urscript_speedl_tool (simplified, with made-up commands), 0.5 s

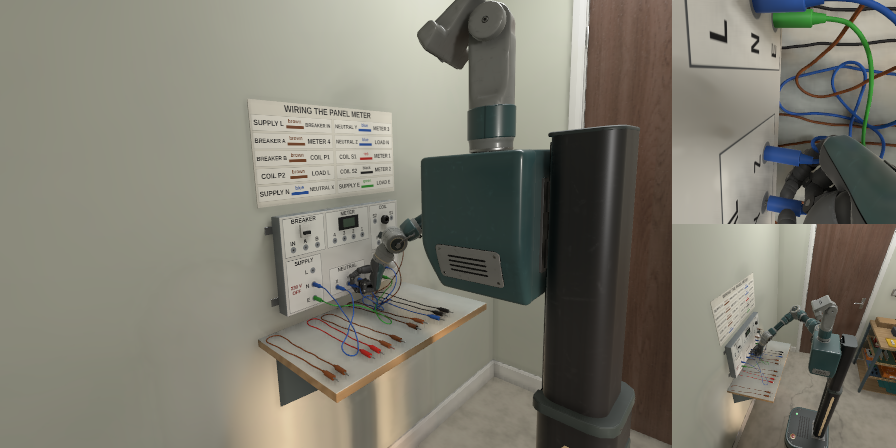R 24 383 1115, -94 34 2, 33 92 21, 0, tips 13 37 106, 18 57 109, 6 45 62, -10 44 56, -22 42 51. Base. Camera 474, -1 15 99, 100 6 0

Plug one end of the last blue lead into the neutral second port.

speedl(in_tool([0.007, 0.000, 0.005, 0.00, 0.00, 0.00]), a=5)
rq_move(255)
set_thumb([0.000, 0.000, 0.000])
set_index([0.000, 0.000, 0.000])
set_middle([0.000, 0.000, 0.000])
set_ring([0.000, 0.000, 0.000])
set_little([0.000, 0.000, 0.000])
set_base([0.000, 0.000, 0.000])
